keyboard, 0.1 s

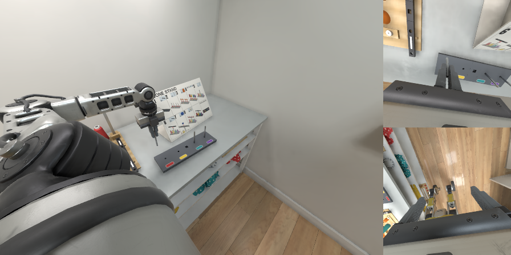R 353 161 15, 0 100 0, 65 0 -76, 110. L -177 400 460, 0 100 0, 79 0 61, 7. Base. Head 49 38. Camera 552, 0 62 79, 100 0 0

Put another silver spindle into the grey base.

L> d22 f5 w3 x7
